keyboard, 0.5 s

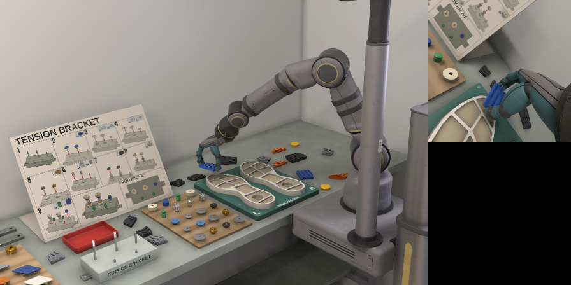R -41 772 1742, -1 100 0, -78 -1 63, 52, tips 13 9 105, 17 73 106, 3 74 105. Base. Camera 844, -1 37 93, 100 4 0

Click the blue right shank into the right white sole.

> d46 f10 s43 e8 x15
